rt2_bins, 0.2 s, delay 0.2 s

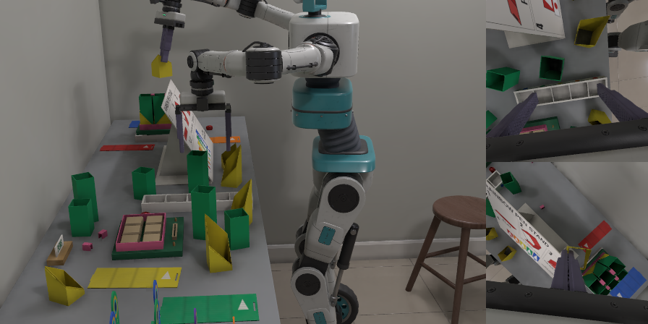R 612 -135 357, 17 19 -97, 73 -68 -1, 0. L 381 300 171, -1 0 -100, -99 -17 1, 126. Base. Camera 33 1935 719, 13 -93 -34, -99 -14 -2

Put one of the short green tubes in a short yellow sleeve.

0 128 128 128 128 128 128 255 127 128 128 128 128 128 4 89 126 150
